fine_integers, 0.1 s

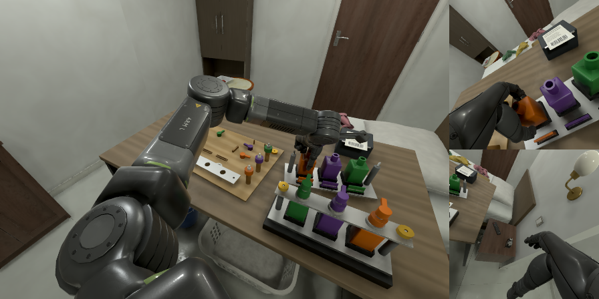R 365 -335 1190, 0 0 -100, 100 0 0, 96, tips 15 -12 123, 21 106 124, 4 106 125, -13 107 122, -28 104 102. L 588 310 935, -1 0 -100, -76 -65 1, 58, tips 15 -10 124, 24 -83 125, 6 -83 125, -10 -40 65, -22 -39 58. Base. Head 54 37. Camera 64 70 1393, 44 65 -62, 81 -59 -3
36471,-33504,119047,-22192,-22184,1,9600,1496,-1206,12306,2111,10565,12424,395,10633,12532,-1254,10669,12163,-2815,10436,10223,58772,30961,93497,28443,-13183,-109,5782,1494,-1047,12418,2393,-8322,12496,631,-8336,12544,-962,-4043,6472,-2153,-3932,5759,0,0,0,9423,6475

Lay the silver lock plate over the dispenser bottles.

36471,-33504,119043,-22196,-22190,-8,9600,1492,-1200,12307,2112,10562,12425,393,10631,12533,-1256,10665,12164,-2816,10434,10224,58754,30976,93697,28444,-13182,-111,5755,1505,-1059,12420,2396,-8296,12496,635,-8314,12541,-968,-4073,6486,-2153,-3929,5917,0,5,4,9418,6475
